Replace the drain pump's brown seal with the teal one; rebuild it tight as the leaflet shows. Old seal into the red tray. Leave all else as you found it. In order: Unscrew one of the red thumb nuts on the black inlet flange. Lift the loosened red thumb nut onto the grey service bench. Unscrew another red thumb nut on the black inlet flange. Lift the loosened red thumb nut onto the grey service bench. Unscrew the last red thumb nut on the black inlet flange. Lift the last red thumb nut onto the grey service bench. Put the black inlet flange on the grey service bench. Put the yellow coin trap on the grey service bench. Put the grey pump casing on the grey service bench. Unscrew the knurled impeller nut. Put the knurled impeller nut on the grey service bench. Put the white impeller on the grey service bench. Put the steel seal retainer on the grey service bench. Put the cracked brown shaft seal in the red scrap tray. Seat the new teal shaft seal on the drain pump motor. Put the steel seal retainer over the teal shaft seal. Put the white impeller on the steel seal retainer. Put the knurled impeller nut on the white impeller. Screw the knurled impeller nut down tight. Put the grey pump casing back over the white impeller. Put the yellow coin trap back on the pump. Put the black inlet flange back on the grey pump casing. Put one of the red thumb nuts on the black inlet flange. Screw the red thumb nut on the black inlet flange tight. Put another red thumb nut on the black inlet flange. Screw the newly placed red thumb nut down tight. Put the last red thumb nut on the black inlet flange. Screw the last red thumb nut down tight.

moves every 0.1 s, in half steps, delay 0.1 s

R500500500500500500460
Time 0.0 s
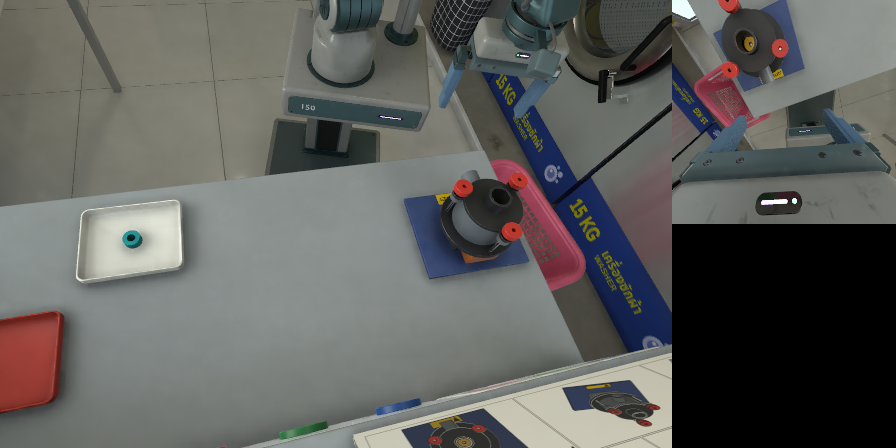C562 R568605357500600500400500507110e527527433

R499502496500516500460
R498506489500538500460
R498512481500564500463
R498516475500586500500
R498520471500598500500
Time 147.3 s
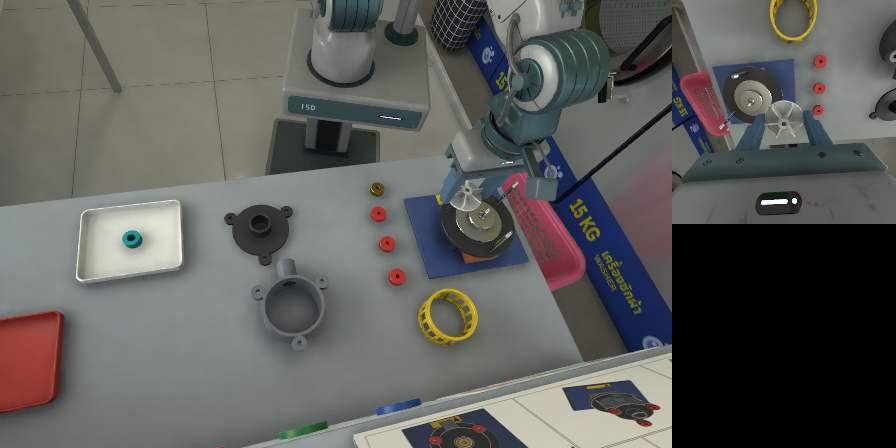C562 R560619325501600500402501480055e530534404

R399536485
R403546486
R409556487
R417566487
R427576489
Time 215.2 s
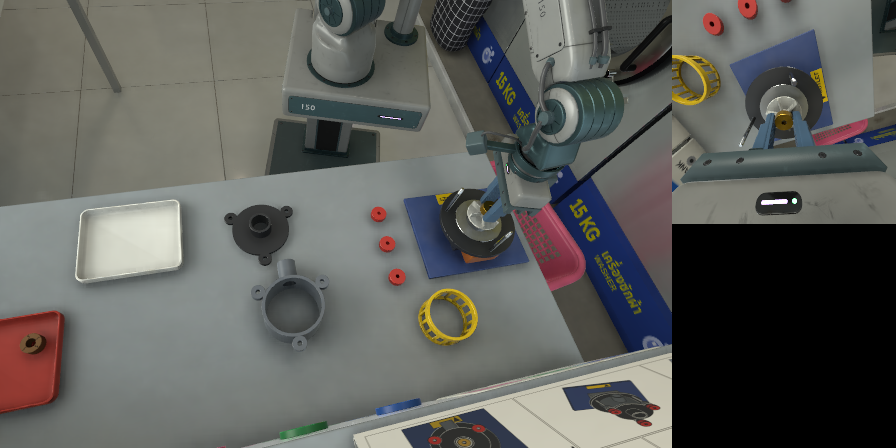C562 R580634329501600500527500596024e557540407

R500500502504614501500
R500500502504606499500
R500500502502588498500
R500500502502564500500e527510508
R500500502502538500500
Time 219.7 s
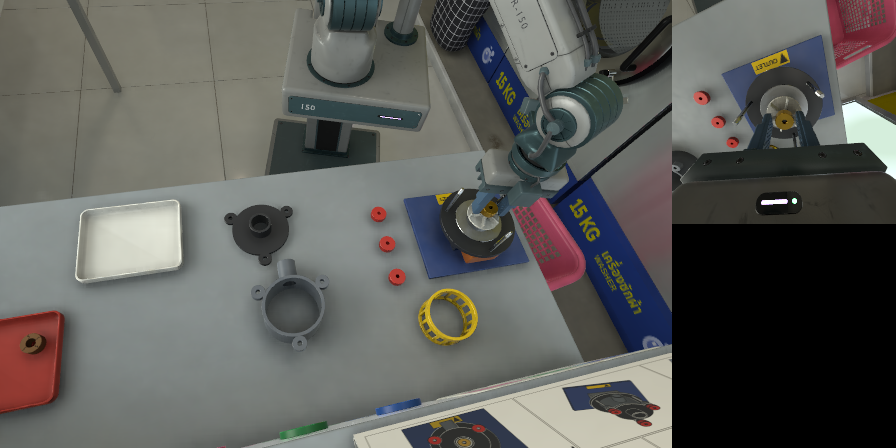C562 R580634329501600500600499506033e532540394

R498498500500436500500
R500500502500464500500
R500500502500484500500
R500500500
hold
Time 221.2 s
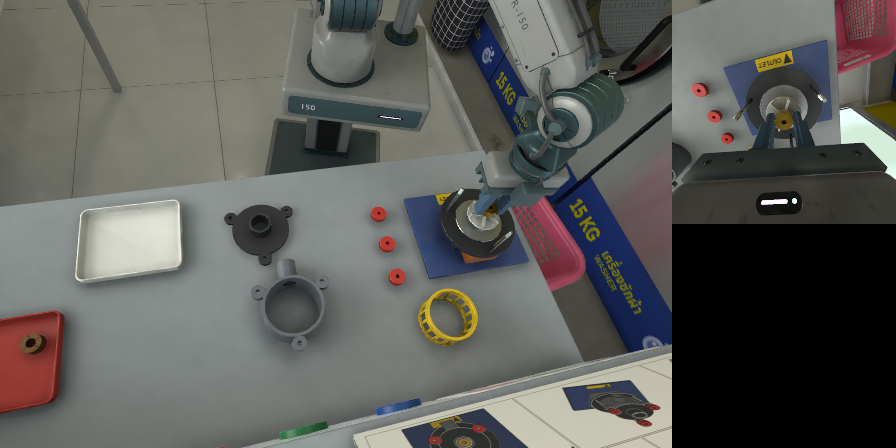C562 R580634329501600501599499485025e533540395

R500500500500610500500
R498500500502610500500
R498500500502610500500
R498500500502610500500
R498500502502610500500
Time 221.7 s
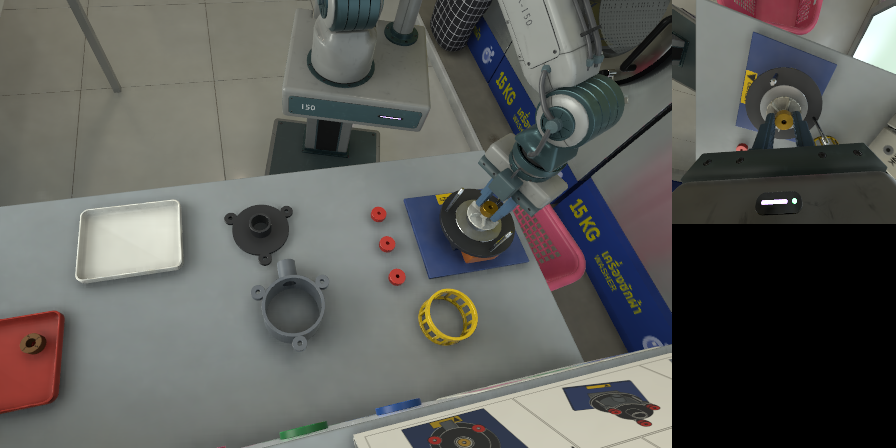C562 R580634329501600500549500413025e537539397

R498500502502610500500
R498500502502610500500
R498500502502610500500
R498500502504610501500
R498500502504610501500
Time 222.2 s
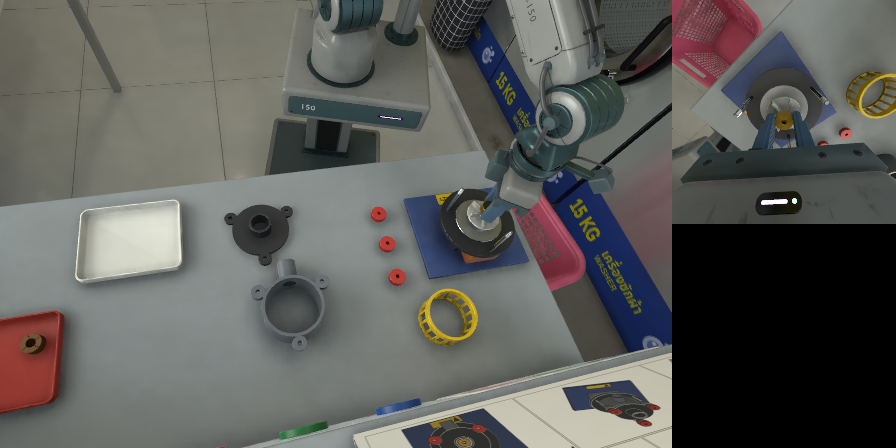C562 R580634329501600499452500412025e541539400

R497500503504612501500
R497500503502612500500
R499500504502610498500
R499500504502610498500
R499500504502610498500
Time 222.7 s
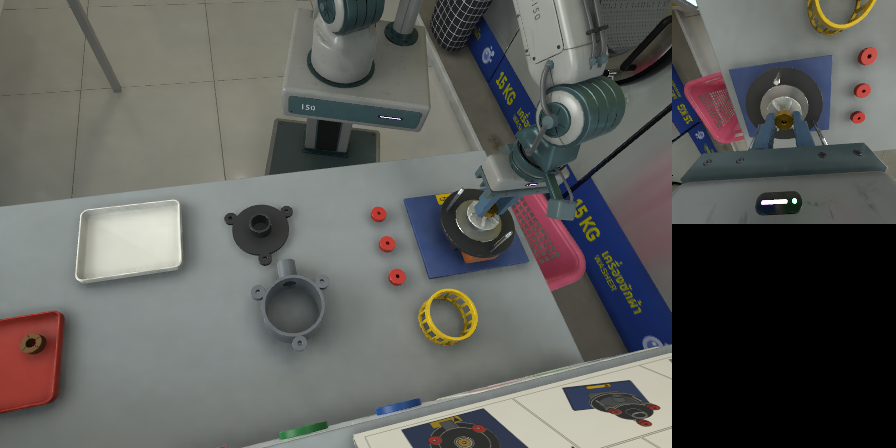C562 R580634329501600500400501494025e546539402

R499500504502610498500
R499500504502610498500
R499500504502610498500
R500500502502610500500
R500500502502610500500e526506510
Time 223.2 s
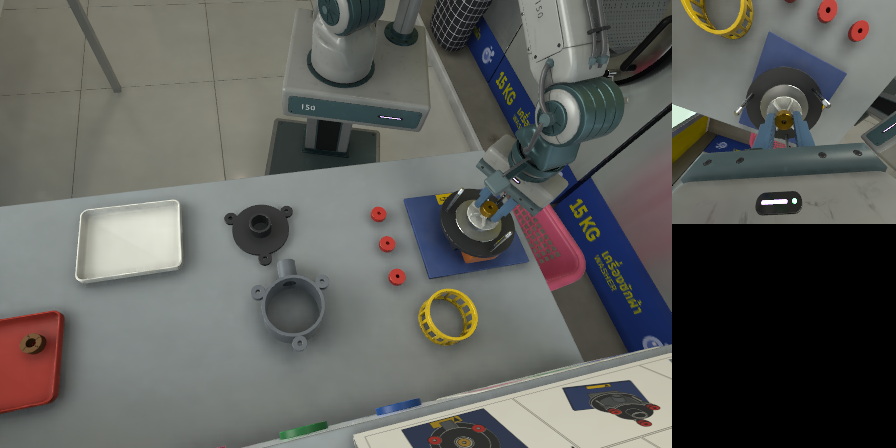C562 R580634329501600500442501581025e551539404

R500500502502610500500
R500500502504610501500
R500500502504610501500
R500500502502610500500
R500500502502608500500
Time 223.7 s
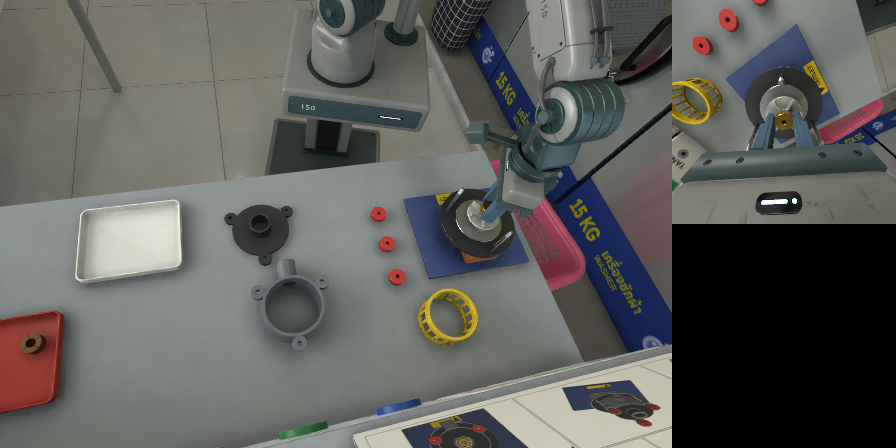C562 R580634329501600500538500593025e557541407

R500500502502596500500
R500500502502578500500
R500500500500550500500
R500500500500526500500
R500500500500512500500
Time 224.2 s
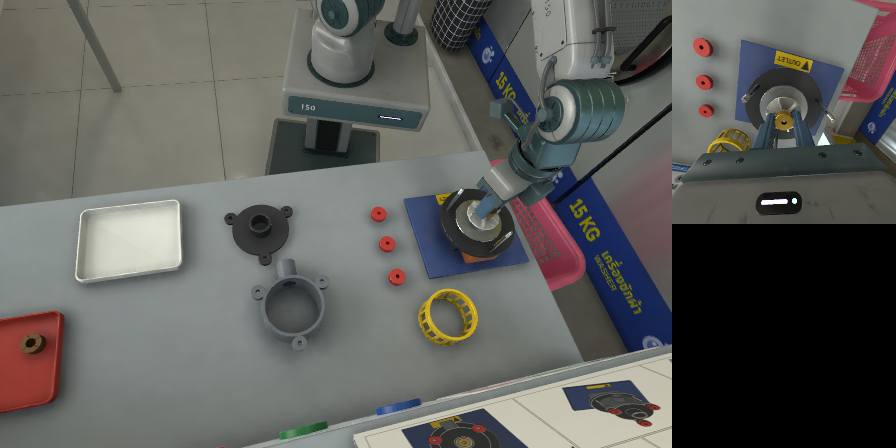C562 R580634329501600500587499549025e562542409

R500500500500506500500
hold
hold
R500500500500516500500
R500500500500528500500
R500500500500530500500e521508505
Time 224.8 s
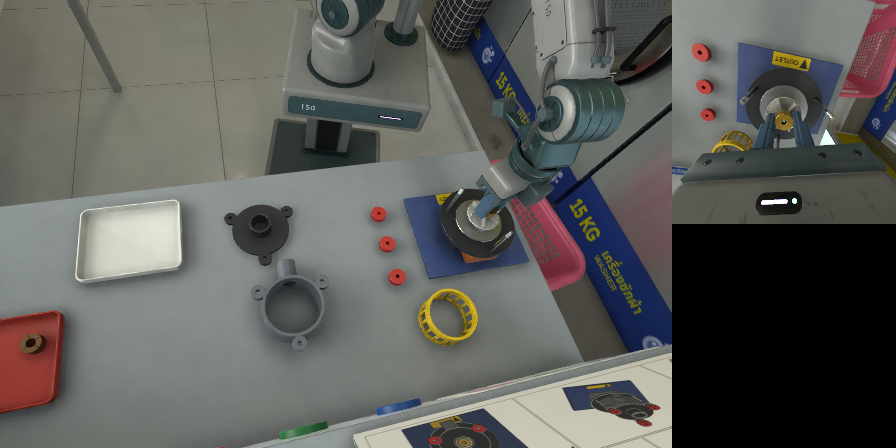C562 R580634329501600500590499544024e562542409

R500500500502526500500e529512507
R500502500500518500500e525512506
R500502500500510500500
hold
hold
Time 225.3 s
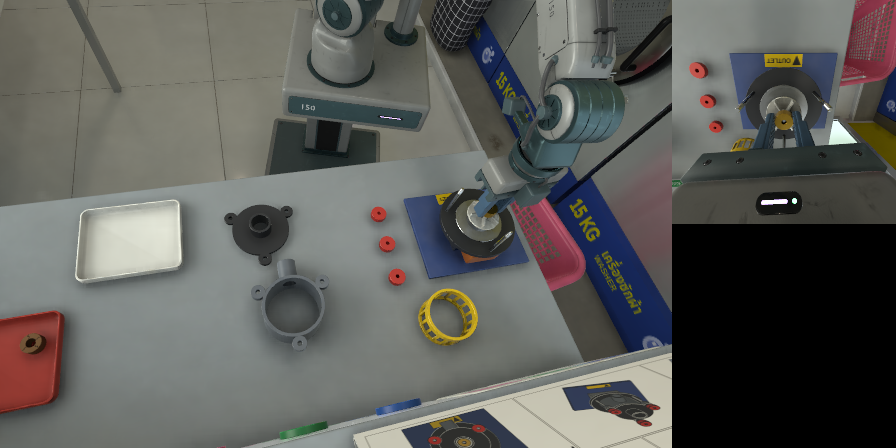C562 R580634329501600500596499528025e567544410

R498502500500502500513
hold
R500500500
hold
hold
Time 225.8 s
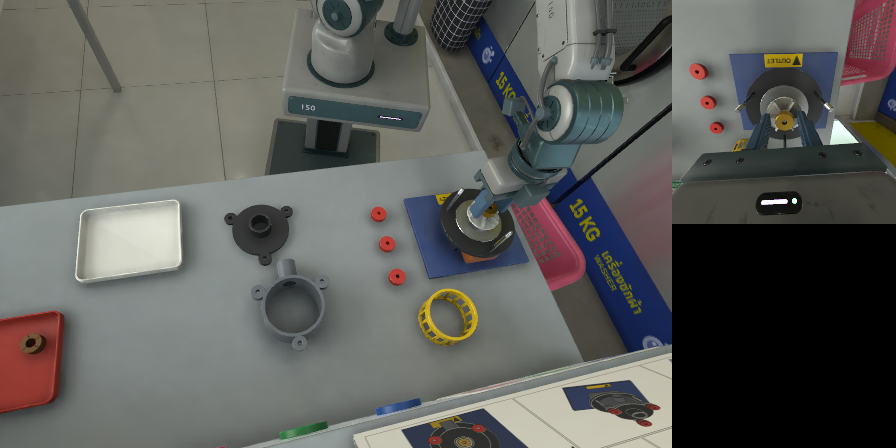C562 R580634329501600500596499527038e567544410

hold
R498482500e510502509
R498464500e515502514
R500452502e505496515
R496448499500496500500
R482448490500472498500
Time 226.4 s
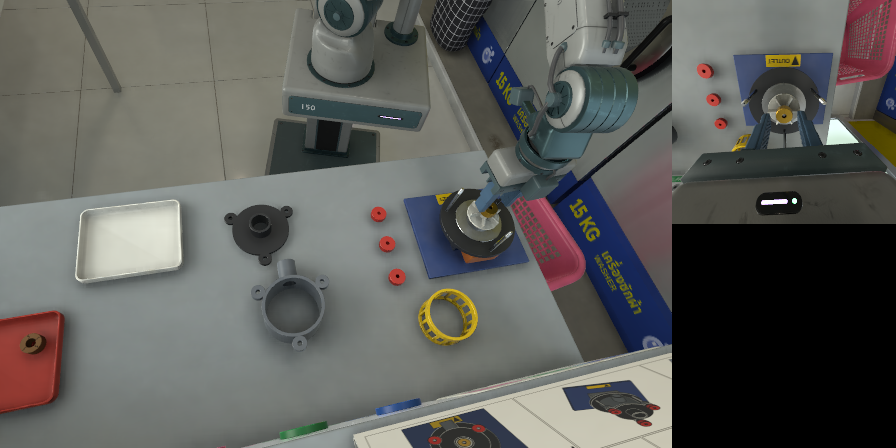C562 R580626329501600500596499527038e568543413

R460456478500444498500
R432474466500418500500
R411494457500404500540
R401510451500396500540
R399518448498394498540
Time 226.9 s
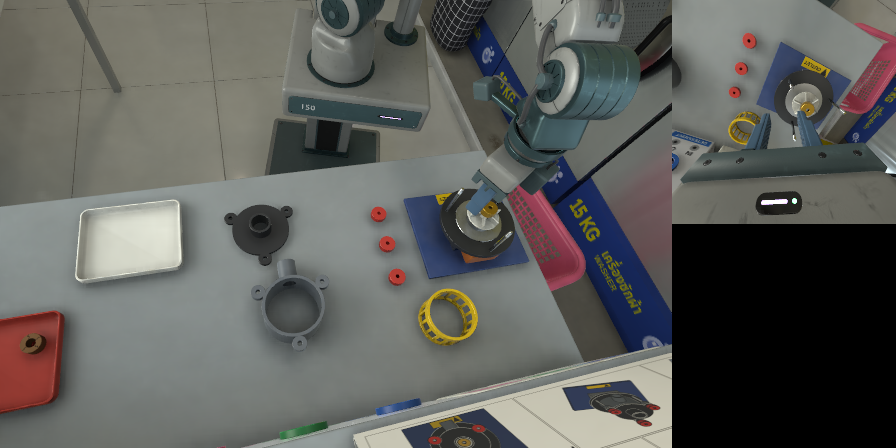C562 R567619323501600501568499573043e559541408

R401522449498394498536
R402526451498394500500
R402530451498392500500
R404530451498392500500
R404532451498394500500
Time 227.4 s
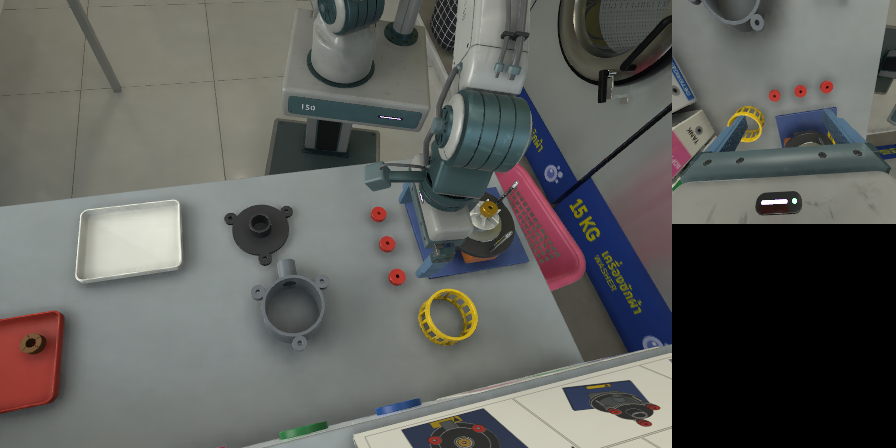C562 R541625309501600501478500597110e546543394

R404534451498394500500
R404536451500394500500
R404536451500394500500
R410534455498400500500
R417532460498410500500
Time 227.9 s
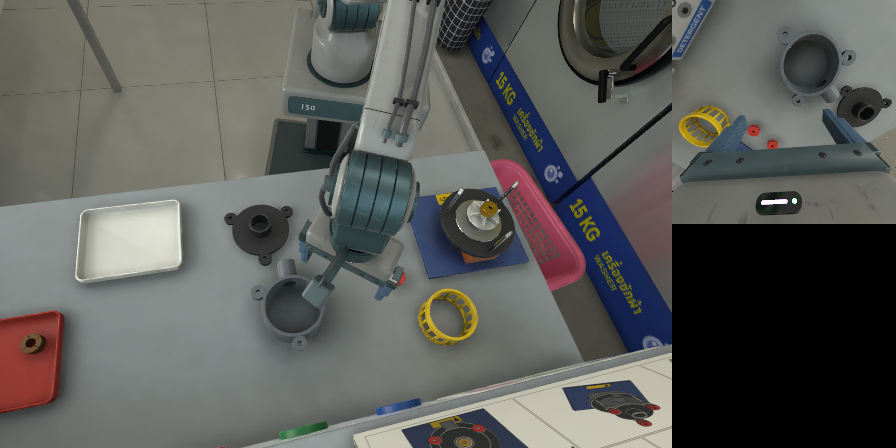C562 R515635296501600501407500536110e530551379

R437526469498430500500
R458518478498450500500
R480508489498474500500
hold
hold
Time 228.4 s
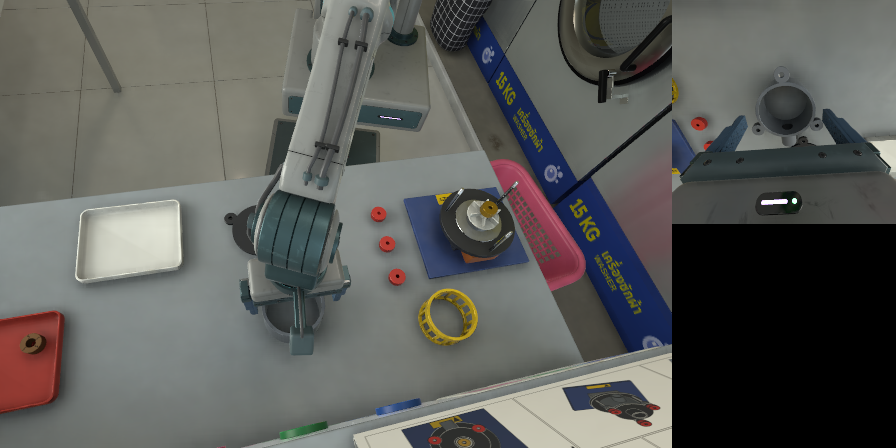C562 R500641289501600501402501480110e519558372

R500498500
hold
hold
hold
R498518500
R496536499500498500500
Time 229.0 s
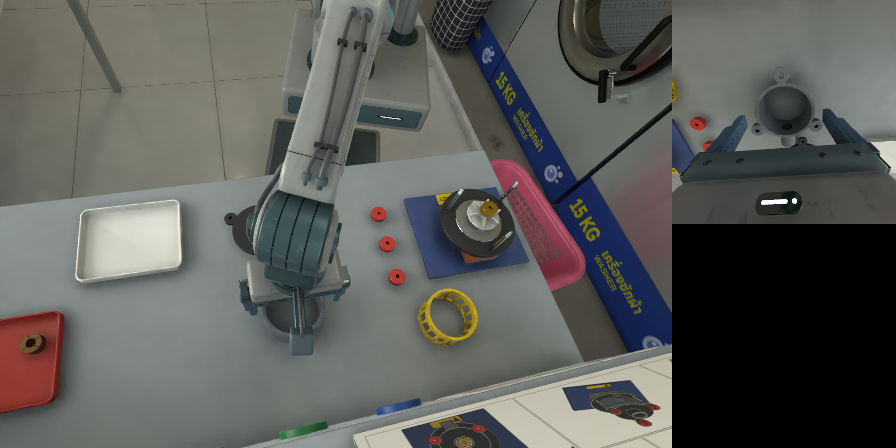C562 R500642289501600500402501481110e519559372

R496542499
R498538500
R502534500
R502532500
R500518500
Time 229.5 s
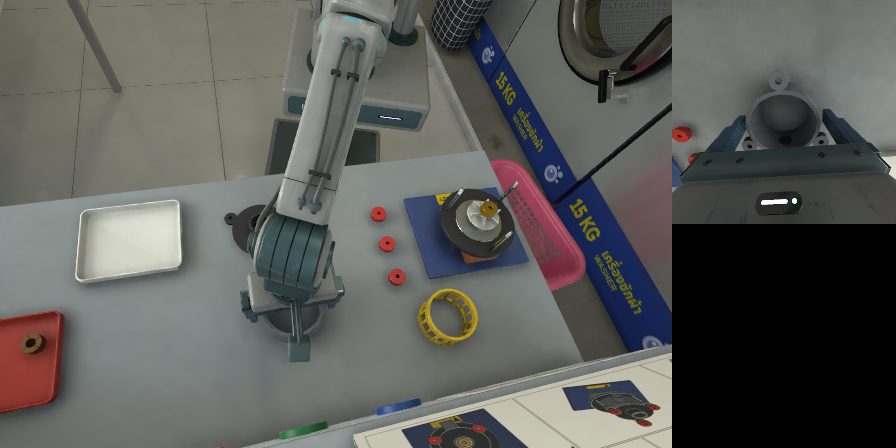C562 R500651289501600500402501480110e518561369

hold
R500500500
R500500502500500500460
R500500500500500500460
R500500500500500500460
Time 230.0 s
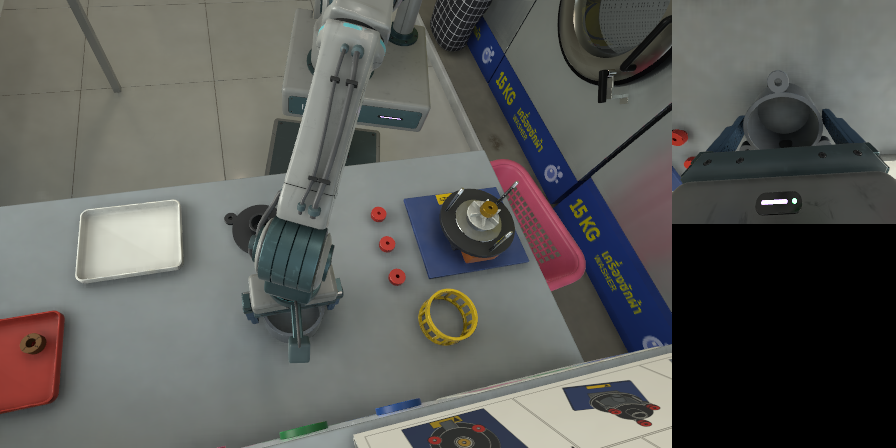C562 R500652289501600500402501480096e518562369

R500500500500500500490
R500500500500500500490
R500500500500500500490
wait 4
R500490500
R502478502
R511452507
R524432512
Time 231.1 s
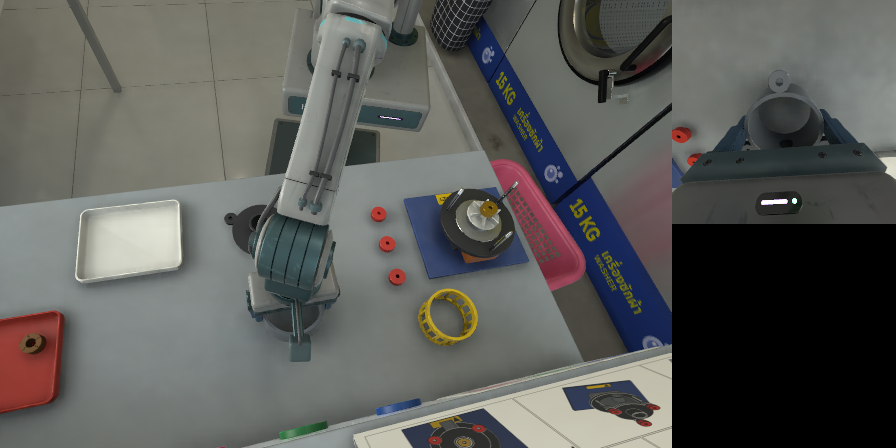C562 R500650289501600500402501480095e519561369

R544422522
R561424530
R574432537
R581440541
R585446542
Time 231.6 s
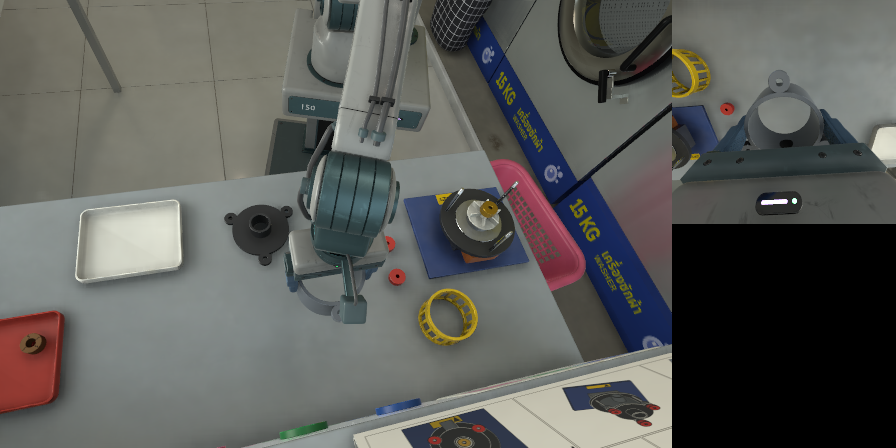C562 R517629297501600500402501480095e526548382

R586450544
R588456545e536470547
R590462545
R592466546
R592468548
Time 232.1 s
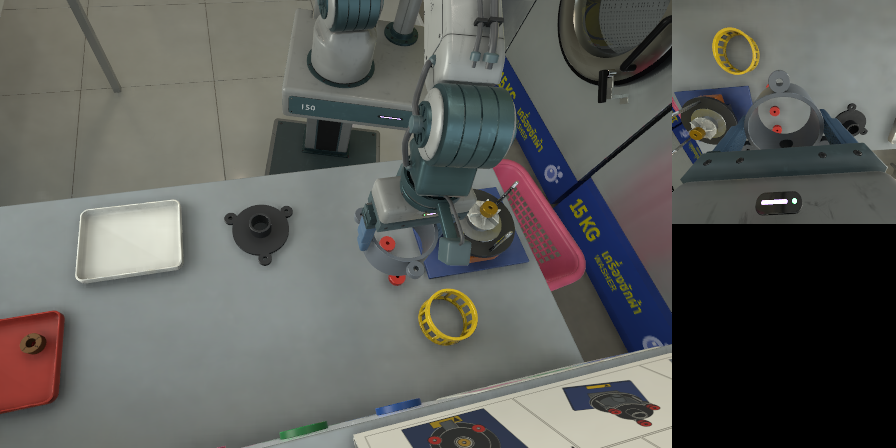C562 R541618309501600500402501480095e535540395

R592472548
R594476548
R596482549
R594486548
R590498545
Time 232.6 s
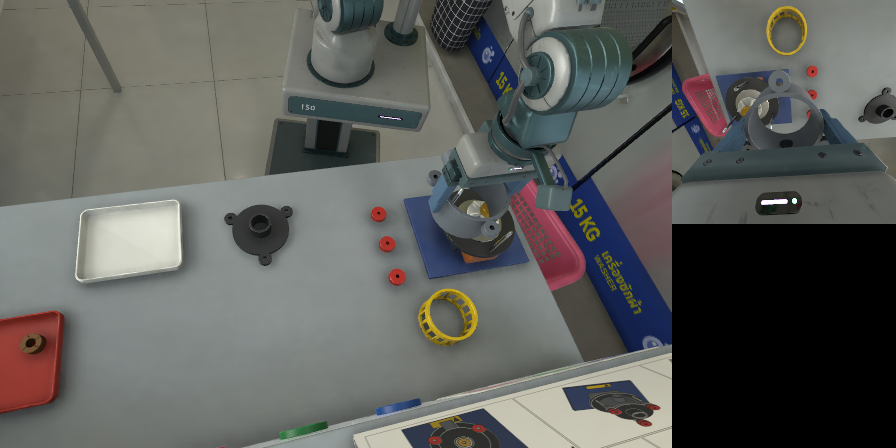C562 R566612322501600500402501480095e540536405

R583510542
R563524531
R539534519
R517536508
R505534503
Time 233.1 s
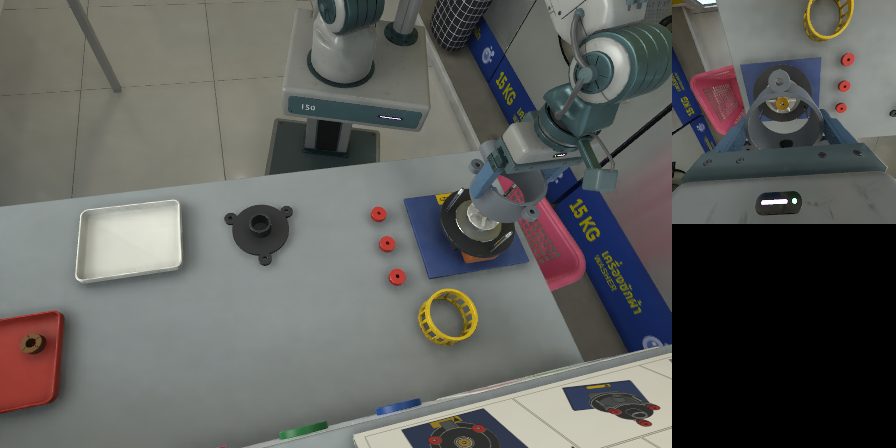C562 R580618329501600500402501480095e544536406

R500530502
R500526500
R500516500
hold
hold
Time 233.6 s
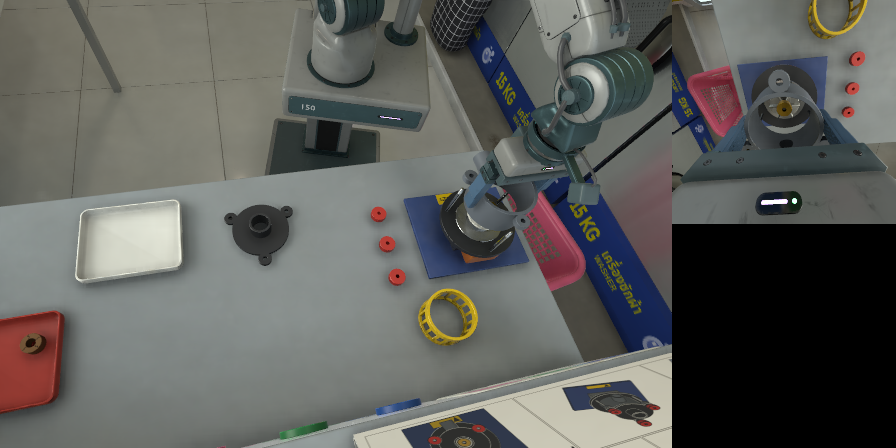C562 R580625329501600500402501480095e545537405

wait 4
R498510500
R498520500
R500524498
R500522498
R500518500
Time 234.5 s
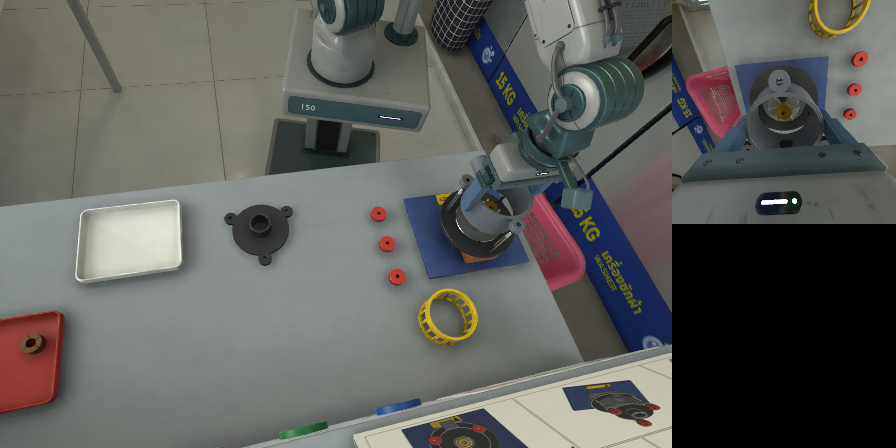C562 R580628329501600500402501480095e546538404

R500514500
R500512500
R500510500
R500506500
hold
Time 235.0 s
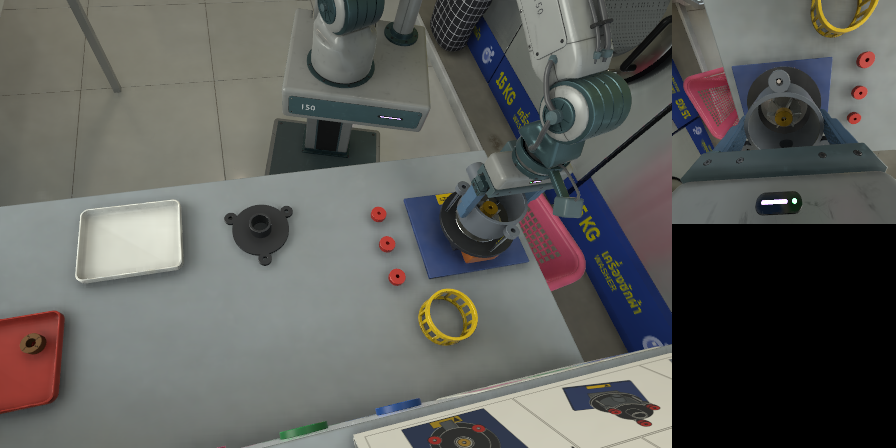C562 R580632329501600500402501480095e546539403

hold
hold
R498514502
R498530502
R500532500
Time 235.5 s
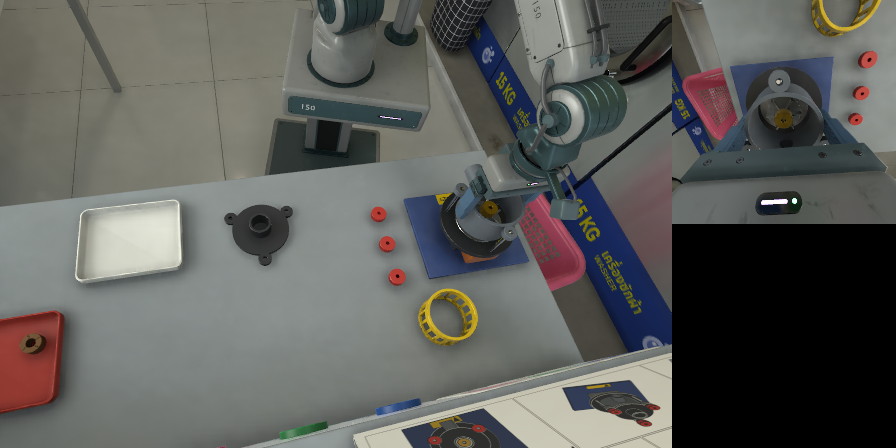C562 R580634329501600500402501480096e547539402

R500524500
hold
hold
hold
R500504502502500500514
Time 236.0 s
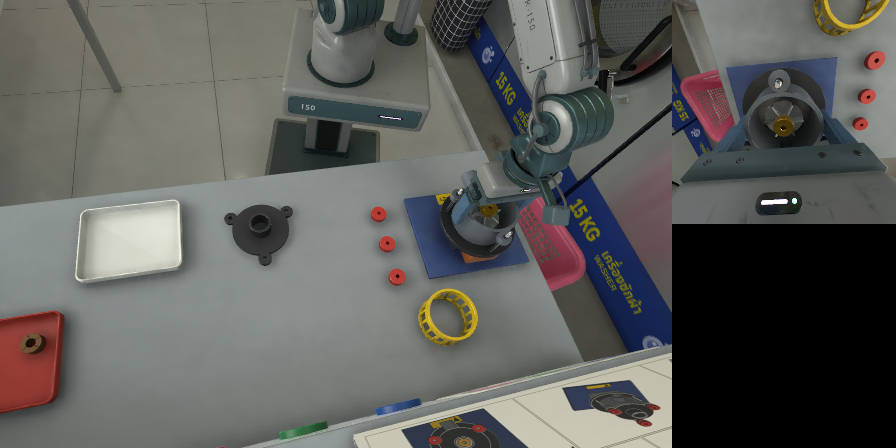C562 R580638329501600500402501480095e547540401

hold
R500504500
hold
hold
hold
R500474500
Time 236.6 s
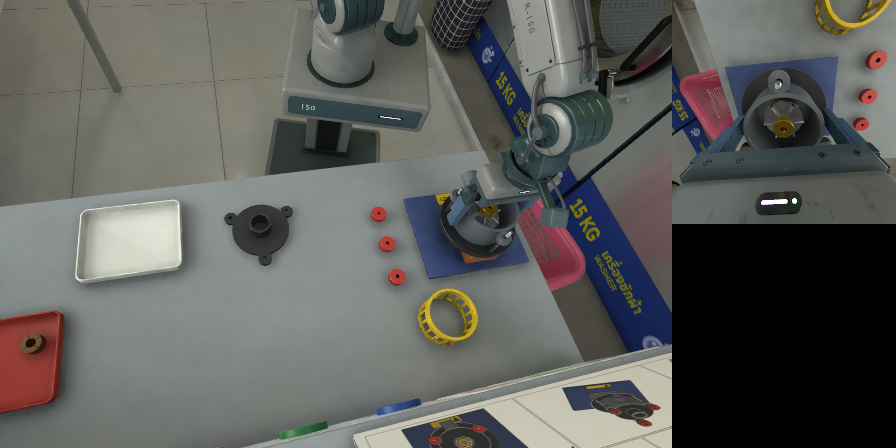C562 R580639329501600500402501480109e548540401

R500446500
R498428502
R497426497
R493434478
R483448457
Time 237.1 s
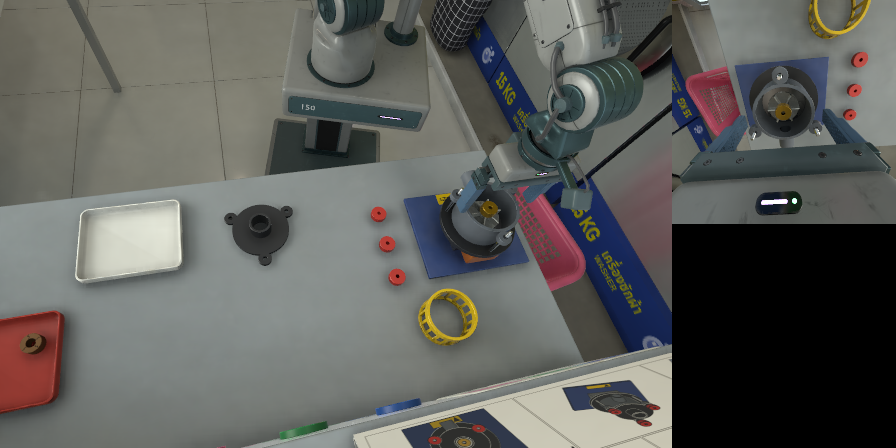C562 R580625328501600500402501480109e545537404

R469472427502502500500
R460492407502502500460
R458514398500500500460
R460530398500500500460
R462546405500500500461e508562422
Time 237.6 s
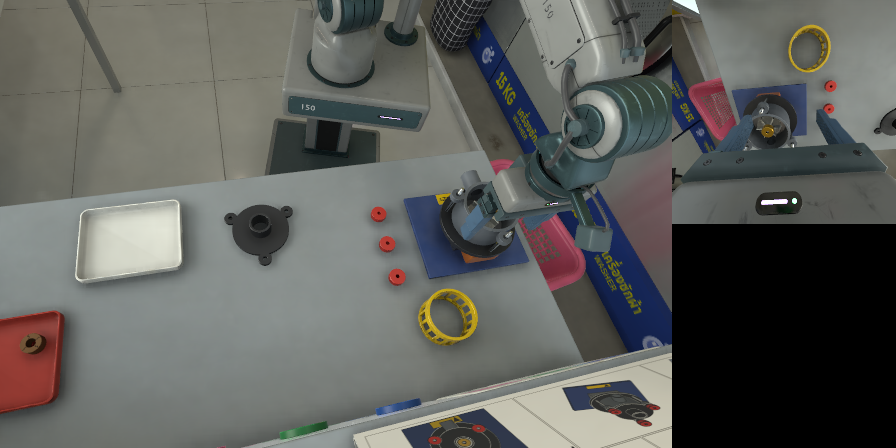C562 R572619309501600501402501480077e545545392

R464560414
R472572432498500500500
R480578452
R490568473
R496548489
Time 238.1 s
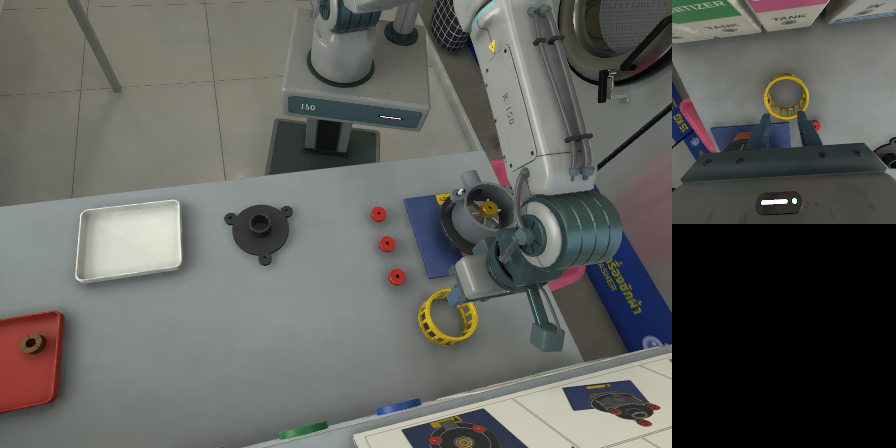C562 R563637289501600502402501480038e546562372

R498524498
R500508500
hold
hold
hold
R500516500
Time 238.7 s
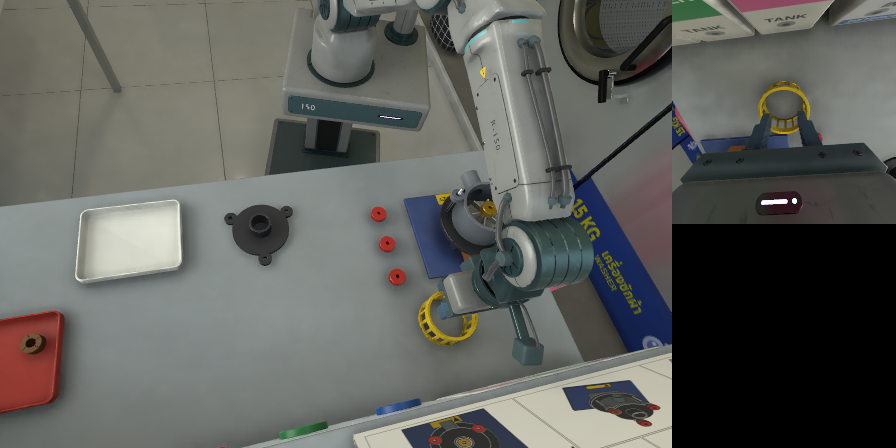C562 R563642288501600501402501480038e546563371

R500532498
R500536498
R500528500
R500516500
R500506500500500500519
